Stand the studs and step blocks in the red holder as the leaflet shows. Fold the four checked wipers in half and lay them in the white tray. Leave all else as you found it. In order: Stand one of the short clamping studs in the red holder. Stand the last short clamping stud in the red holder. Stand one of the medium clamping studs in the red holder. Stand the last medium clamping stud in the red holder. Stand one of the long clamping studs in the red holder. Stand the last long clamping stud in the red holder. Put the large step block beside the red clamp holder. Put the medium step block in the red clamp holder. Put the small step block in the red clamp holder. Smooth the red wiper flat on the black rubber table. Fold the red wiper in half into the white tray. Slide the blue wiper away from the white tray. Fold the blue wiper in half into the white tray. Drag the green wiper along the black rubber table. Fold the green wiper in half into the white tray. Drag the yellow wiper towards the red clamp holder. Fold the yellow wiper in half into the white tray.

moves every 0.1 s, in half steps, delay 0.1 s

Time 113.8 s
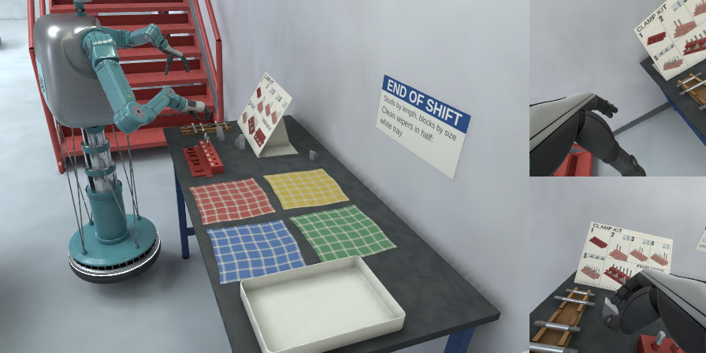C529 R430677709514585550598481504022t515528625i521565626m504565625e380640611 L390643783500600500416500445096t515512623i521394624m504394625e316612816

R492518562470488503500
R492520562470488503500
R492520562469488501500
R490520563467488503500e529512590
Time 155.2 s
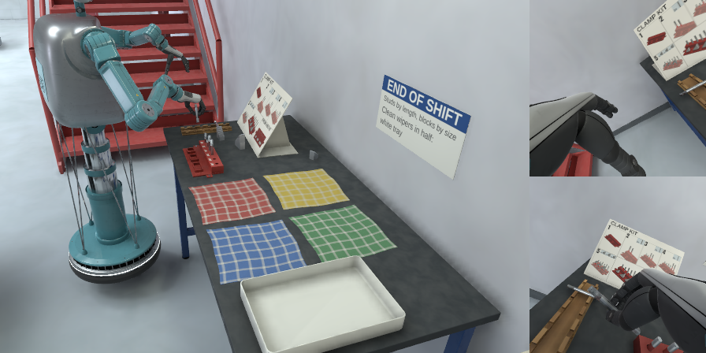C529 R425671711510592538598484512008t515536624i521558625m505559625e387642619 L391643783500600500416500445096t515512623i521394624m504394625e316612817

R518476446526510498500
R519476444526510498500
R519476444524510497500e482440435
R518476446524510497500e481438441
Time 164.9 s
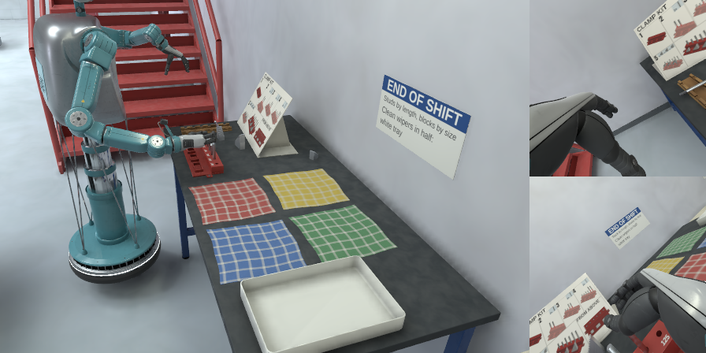C529 R448665638544511589590496456022t515529624i521565625m504565625e337643603 L390643783500600500416500445096t515512623i521394624m504394625e316612816

R499486558474490502500
R498492566470488503500
R500494568469488501500
R501492569469488501500
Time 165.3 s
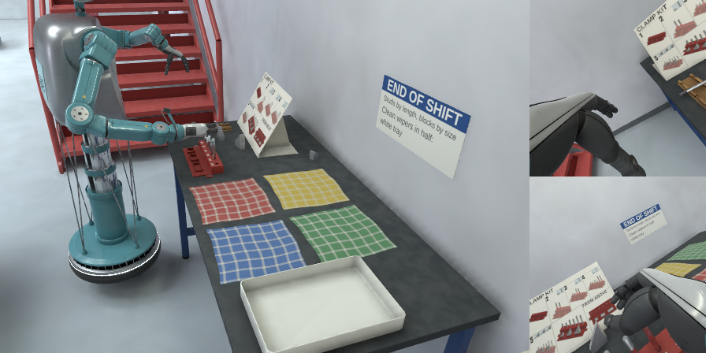C529 R447663650537529588593489464022t515529624i521565625m504565625e340636596 L390643783500600500416500445096t515512623i521394624m504394625e316612816

R501492569469488501500
R500494571469488501500
R500494571469488501500e596434472
R500494571470488503500e610426481
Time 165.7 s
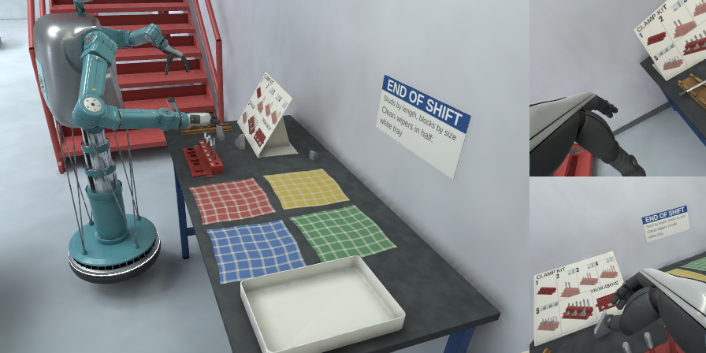C529 R447662665530548582595483476022t515529624i521565625m504565625e353626589 L390643783500600500416500445096t515512623i521394624m504394625e316612816

R500494571470488503500e616426497
R498494572467488503500e617432515
R498496569469490501500e604448527
R501498564472490502500e576482533
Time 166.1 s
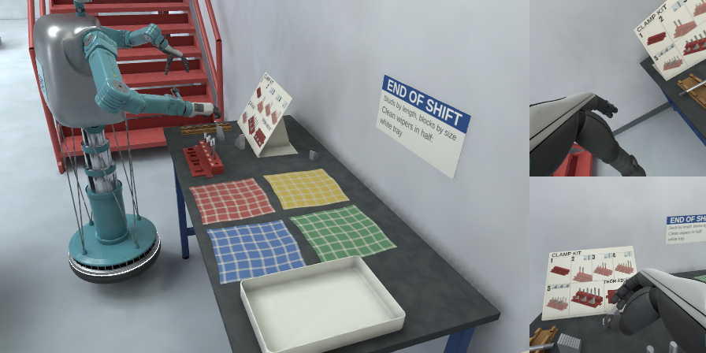C529 R446662679522566572597480488022t515529624i521565625m504565625e376612588 L390643783500600500416500445096t515512623i521394624m504394625e316612816

R503504562472490502500e546528539
R498512569470490503500e533560548
R498518575473488503500e530572559
R498524578473488503500e531572569
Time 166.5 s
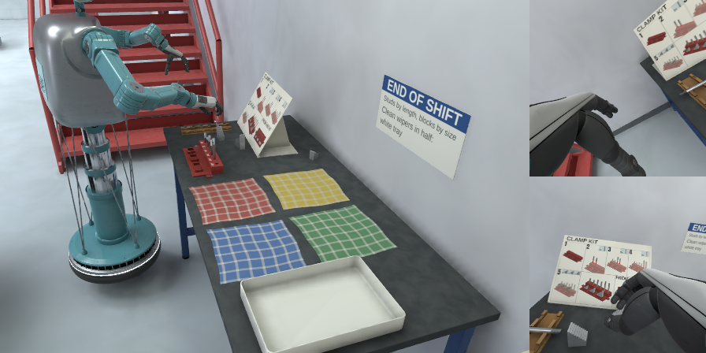C529 R446664693517580557598480498022t515529624i521565625m504565625e388615596 L390643783500600500416500445096t515512623i521394624m504394625e316612816

R499528576474490502500e531566578
R499530576474490502500
R498532575474490502500
R498532575474490502500
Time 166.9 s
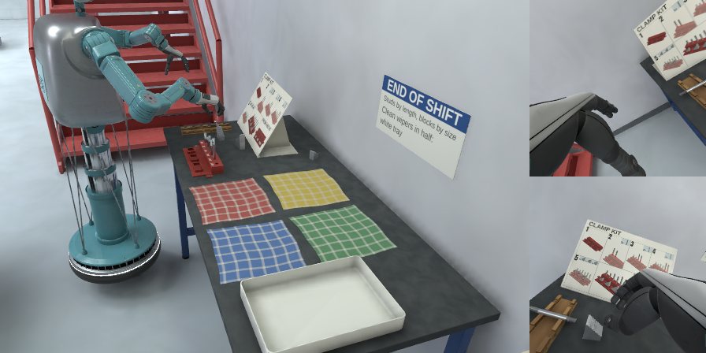C529 R446671708511590542598483509022t515529624i521565625m504565625e394630612 L390643783500600500416500445096t515512623i521394624m504394625e316612816

R499532576474490502500
R499532576474490502500
R498532575476490500500
R498532575476490500500
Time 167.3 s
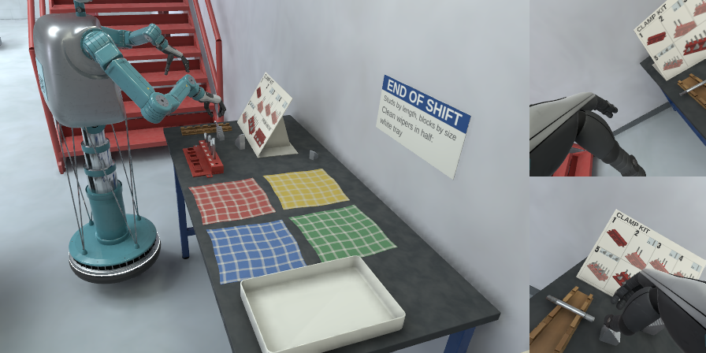C529 R445678723508596525597487519022t515529624i521565625m504565625e399638632 L390643783500600500416500445096t515512623i521394624m504394625e316612816

R497534573474490502500
R497534571474490502500
R499534561479492500500
R499534547486494499500e501494564
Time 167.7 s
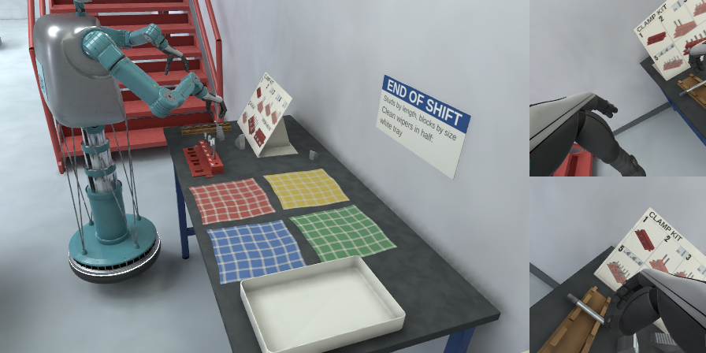C529 R445685738505600508596493528022t515529624i521565625m504565625e401640653 L390643783500600500416500445096t515512623i521394624m504394625e316612816

R499534528492498500500
R499534514
R500534506499500501500
R501530501
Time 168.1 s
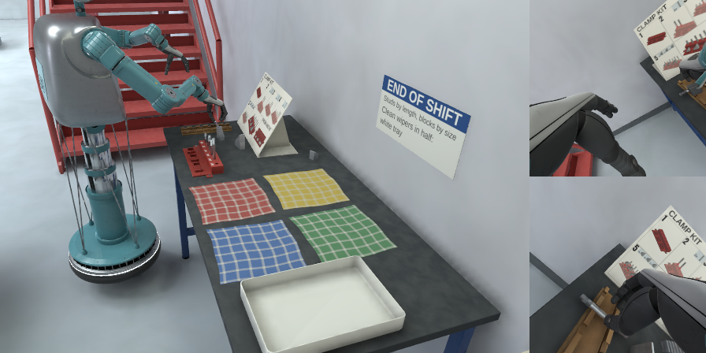C529 R444692743505600502595494530022t515529624i521565625m504565625e400640663 L390643783500600500416500445096t515512623i521394624m504394625e316612816

R500526500
R500522500
R500518500
R500516500
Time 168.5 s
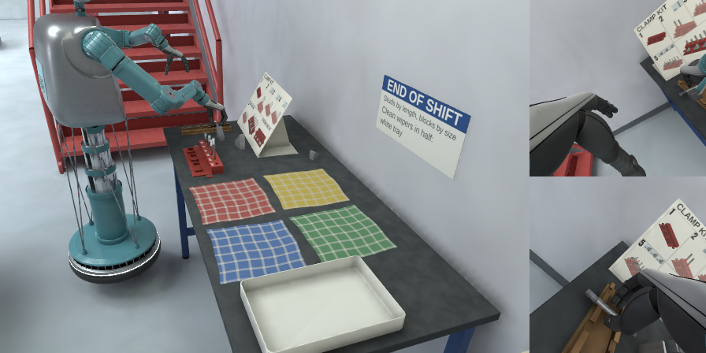C529 R445698743505600502595495530022t515529624i521565625m504565625e399641664 L390643783500600500416500445096t515512623i521394624m504394625e316612816

R500512500
hold
R500502500
hold
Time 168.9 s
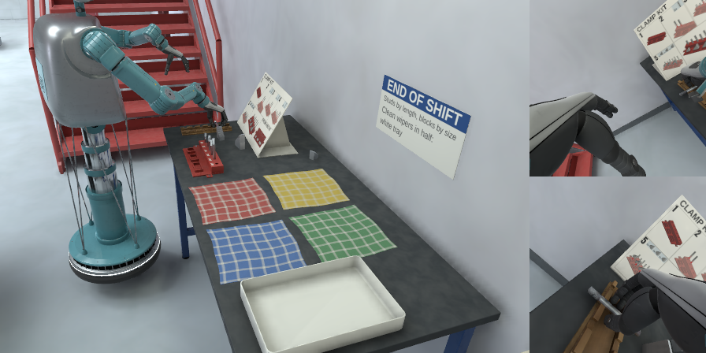C529 R444700743505600502595495530022t515529624i521565625m504565625e398641665 L390643783500600500416500445096t515512623i521394624m504394625e316612816

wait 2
R500502500
Rt500502500i500498500m500497500
Rt500504500i500496500m500496500
hold
Rt500502500i500499500m500499500
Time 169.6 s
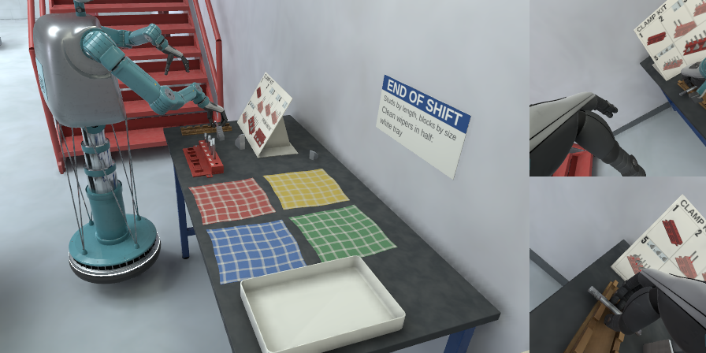C529 R444700743505600502595495530018t515530624i521564625m504563625e398642665 L390643783500600500416500445096t515512623i521394624m504394625e316612816

Rt500506499i500497499m500498499
Rt500499500i499500500m499500500
Rt500503499i500498499m500499499
Rt500506498i500496499m500498499
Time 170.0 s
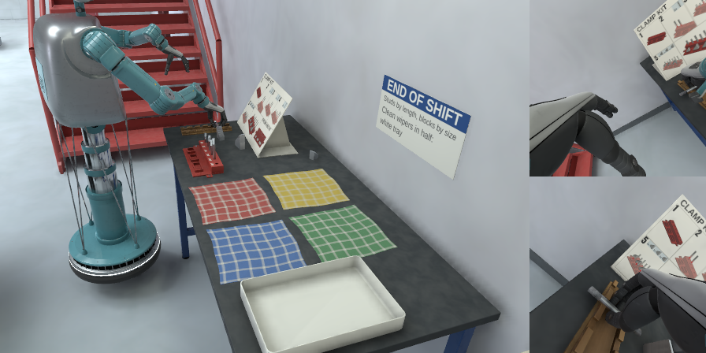C529 R444700743505600502595495530011t515534624i521561625m504561625e398642665 L390643783500600500416500445096t515512623i521394624m504394625e316612816

Rt501508498i500494499m500497499
hold
hold
Rt501507498i500495498m500497499
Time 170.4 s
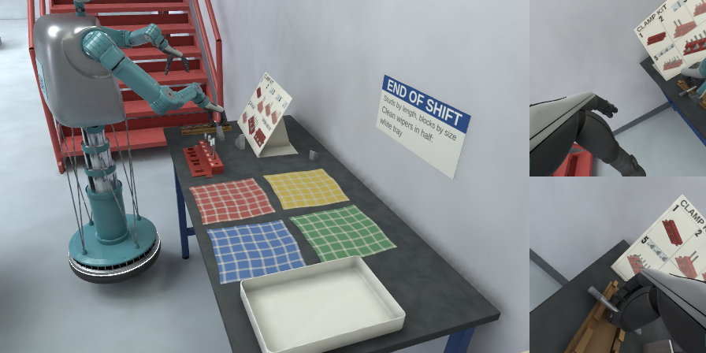C529 R444700743505600502595495530008t515536623i521559625m504559624e398642665 L390643783500600500416500445096t515512623i521394624m504394625e316612816

hold
hold
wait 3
R500496500
R500492500
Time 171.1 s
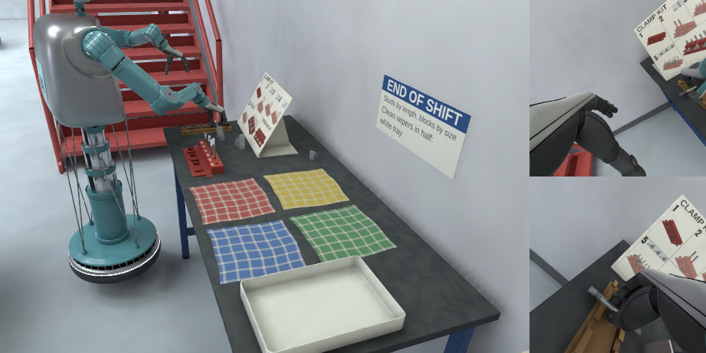C529 R444700743505600502595495530008t516536623i521559624m504559624e398642665 L390643783500600500416500445096t515512623i521394624m504394625e316612816

R500486500
R500478500
R501472499
R500464500
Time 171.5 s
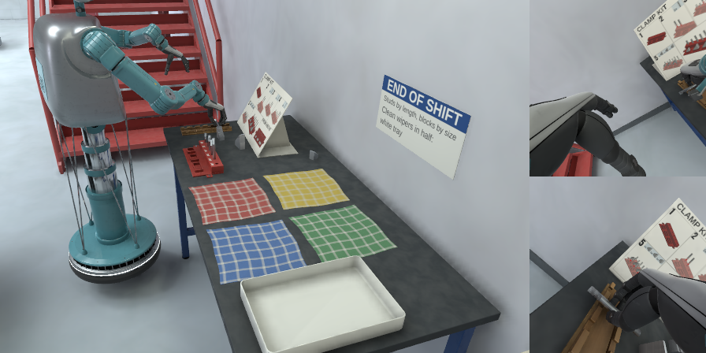C529 R445696743505600502595495530008t516536623i521558624m504559624e399641664 L390643783500600500416500445096t515512623i521394624m504394625e316612816

R500458500
R499452499
R500452494501500499500e516486485
R502452485507502499500
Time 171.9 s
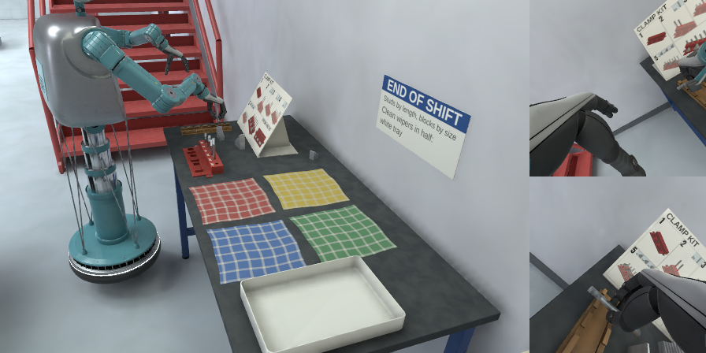C529 R444688743505600502595495530008t516536623i521558624m504559624e400640663 L390643783500600500416500445096t515512623i521394624m504394625e316612816

R503456473510504499500
R502460460514506501500
R504464451518506499500
R504468442521508500500
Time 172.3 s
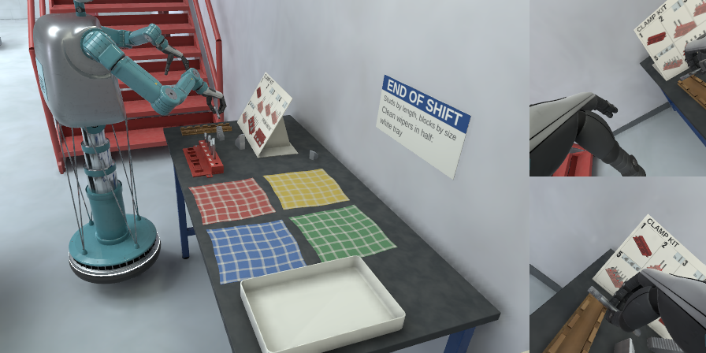C529 R445678737506599511596492527008t516536623i521558624m504559624e403638655 L390643783500600500416500445096t515512623i521394624m504394625e316612816

R506470438523510498500
R506470435526510498500
R506470435526508498500
R504470436526508498500e485478413
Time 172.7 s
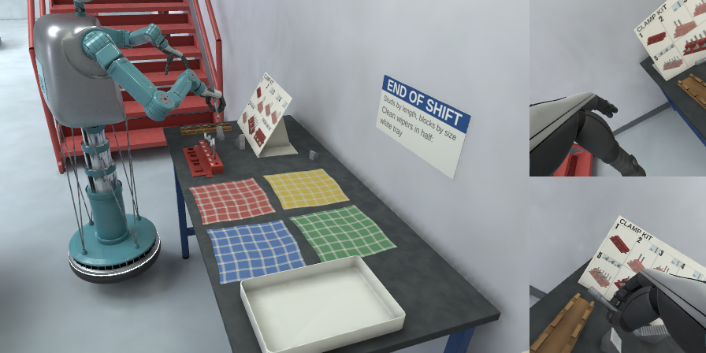C529 R446671723509595530597486518008t516536623i521558624m504559624e400637633 L390643783500600500416500445096t515512623i521394624m504394625e316612817

R506470435526510498500
R504470434524510500500
R504470434524510500500
R506472435524510497500
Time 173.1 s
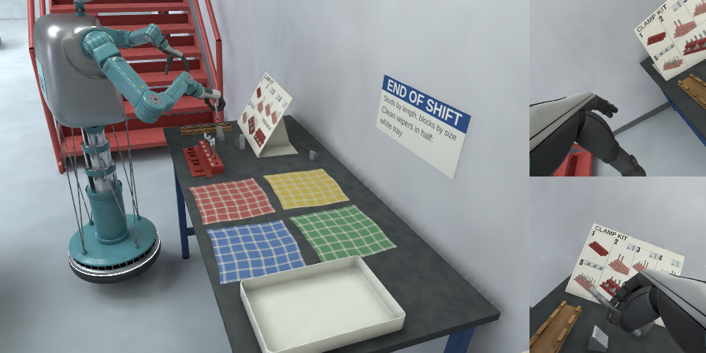C529 R447665711512589544598483509008t516536623i521558624m504559624e397633619 L391643783500600500416500445096t515512623i521394624m504394625e316612817

R506472435524510497500
R504472436526508498500
R504470436526508498500e475436434
R506474435526510498500
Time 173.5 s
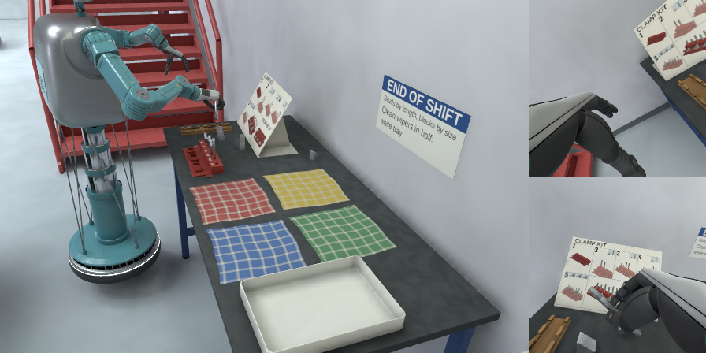C529 R449659698516579559598480499008t516536623i521558624m504559624e391623604 L390643783500600500416500445096t515512623i521394624m504394625e316612817

R504476436526510498500
R503482438524510500500
R503488438524510500500
R504494436526510498500
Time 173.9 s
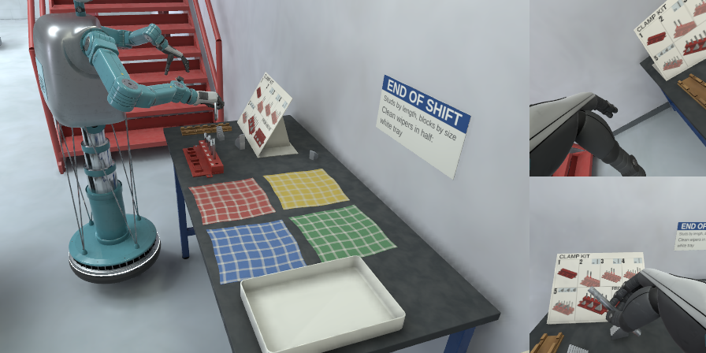C529 R450654686521567571597481489008t516536623i521558624m504559624e384612592 L390643783500600500416500445096t515512623i521394624m504394625e316612816

R504498434526510498500
R506500432524510497500
R506500435524510497500
R506502435526510498500
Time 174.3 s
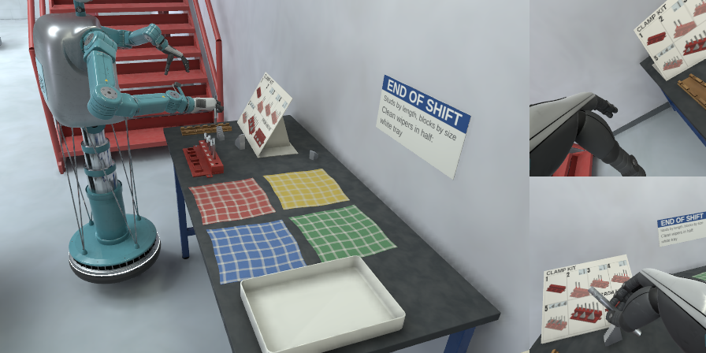C529 R451653672527553580596482479008t516536623i521558624m504559624e368617587 L390643783500600500416500445096t515512623i521394624m504394625e315612816

R504502436526510498500
R503502438526510498500
R503500438526510498500
R506500438526510498500
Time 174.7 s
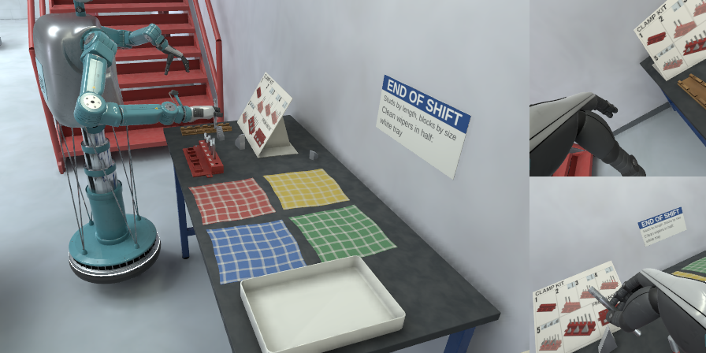C529 R452652659534537587594486470008t516536623i521558624m504559624e354624588 L390643783500600500416500445096t515512623i521394624m504394625e316612816

R506502438526510498500
R504502439526510498500
R504502439526510498500
R504502439524510497500
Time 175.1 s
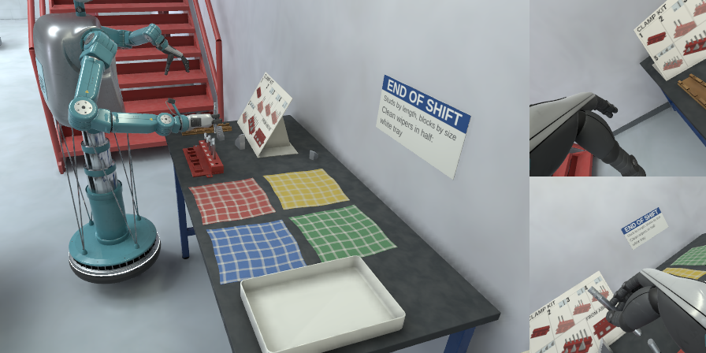C529 R453652646540520589592491461008t516536623i521558624m504559624e346630591 L390643783500600500416500445096t515512623i521394624m504394625e316612816

R504502442523510498500
R504508448521508500500e488522516
R503512456518506499500
R504522469513506499500
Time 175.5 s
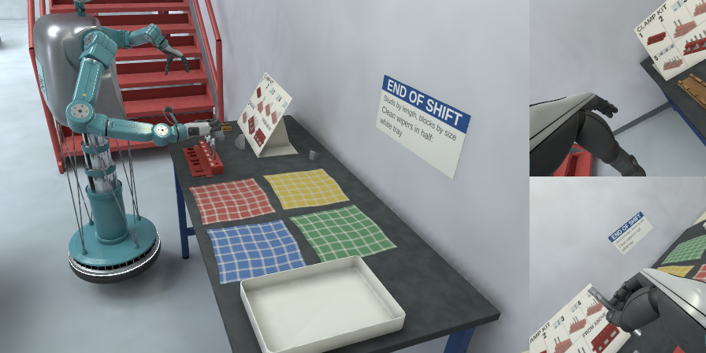C529 R454652634546505589589497454008t516536623i521558624m504559624e342634594 L390643783500600500416500445096t515512623i521394624m504394625e316612816

R502526479510504499500
R500534489
R500538497t500507498
R500542500
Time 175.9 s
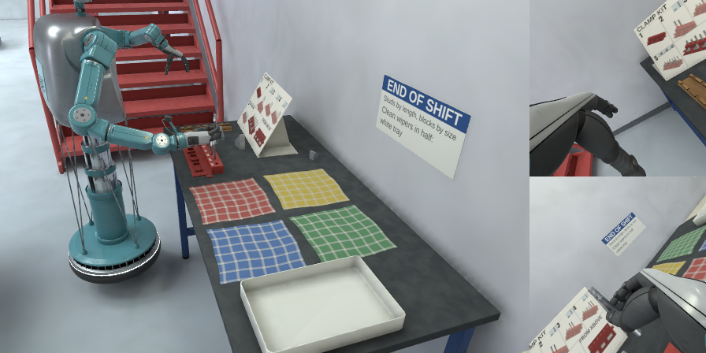C529 R455658630548500588588500452008t516536623i521558624m504559624e343638598 L390643783500600500416500445096t515512623i521394624m504394625e316612817

R500542500
R500542500
R501540501
R500540500
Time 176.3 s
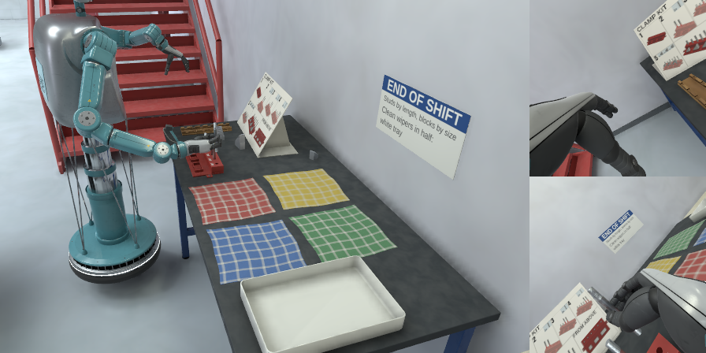C529 R455667630548500588588500452008t515536623i521558624m504559624e345642601 L390643783500600500416500445096t515512623i521394624m504394625e316612817

R500538500
R500536500
R500530500
R500522500
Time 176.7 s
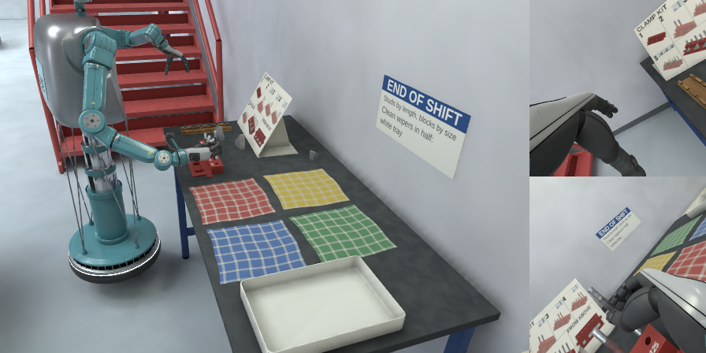C529 R455675630548500588588500452008t515536623i521558624m504559624e347645604 L390643783500600500416500445096t515512623i521394624m504394625e316612817

R500516500
R500510500
R500506500
hold
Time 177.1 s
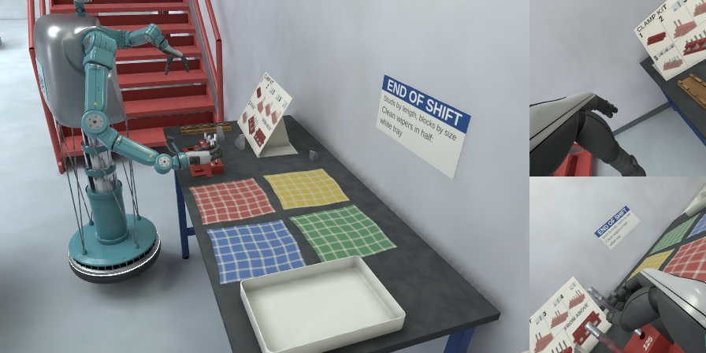C529 R455678631548500588588500452008t515536623i521558624m504559624e349646606 L390643783500600500416500445096t515512623i521394624m504394625e316612817

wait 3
R500500500
R497504500
R497506500
R500508500
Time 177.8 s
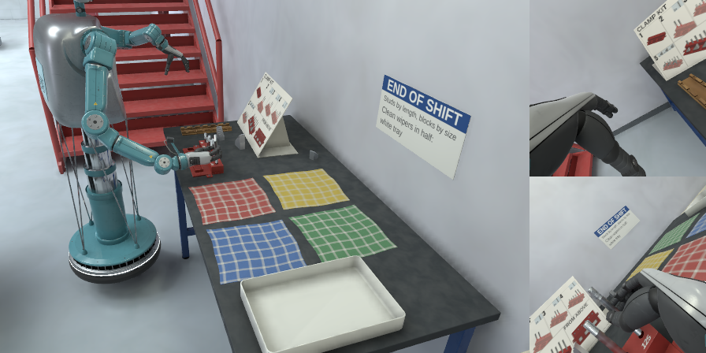C529 R454679630548500588588500452008t515536623i521558624m504559624e349646606 L390643783500600500416500445096t515512623i521394624m504394625e316612817

R500508500
R500508500
R500508500
R500508500
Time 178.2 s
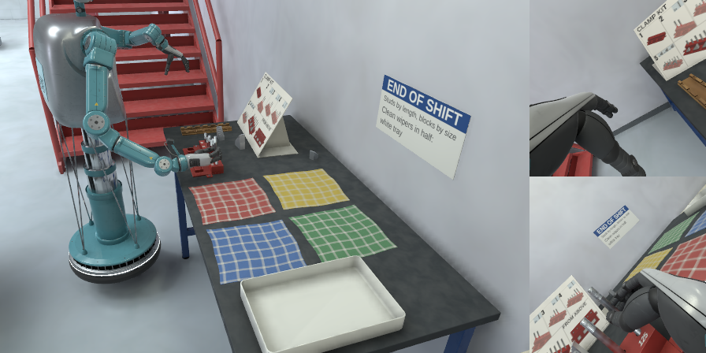C529 R454681630548500588588500452008t515536623i521558624m504559624e350647607 L390643783500600500416500445096t515512623i521394624m504394625e316612817

R500510500
R500510500
R499508501
R500508500
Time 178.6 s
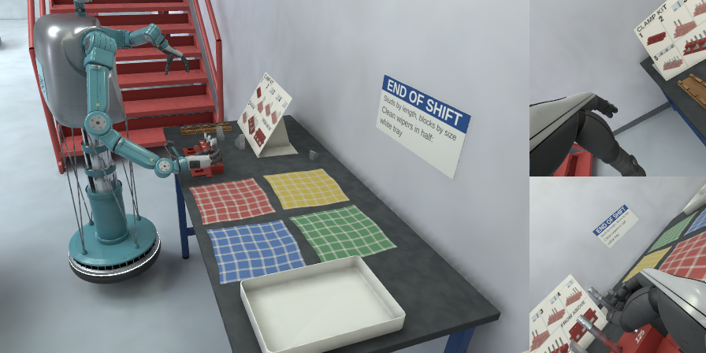C529 R454683630548500588588500452008t515536623i521558624m504559624e351648608 L390643783500600500416500445096t515512623i521394624m504394625e316612817

R500510500
R500510500
R500508500
R500508500
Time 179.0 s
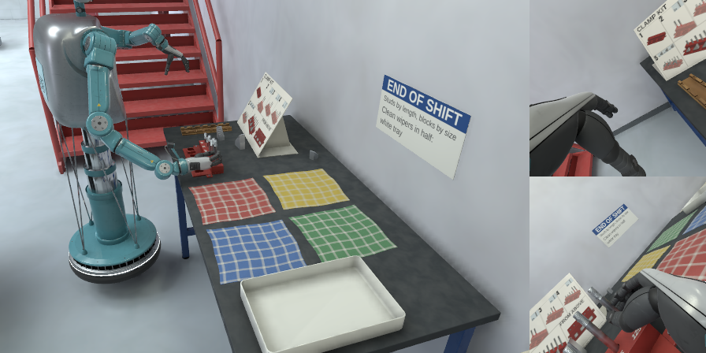C529 R454685630548500588588500452008t515536623i521558624m504559624e352648609 L391643783500600500416500445096t515512623i521394624m504394625e316612817

R500508500
R500508500
R500506500
R500504500
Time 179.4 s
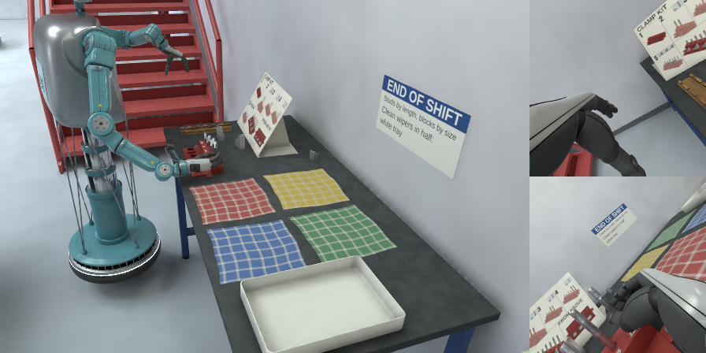C529 R454686630548500588588500452008t515536623i521558624m504559624e353649610 L391643783500600500416500445096t515512623i521394624m504394625e316612817

hold
hold
Rt502507498i499495499
hold
R500500500t501506499i499496499
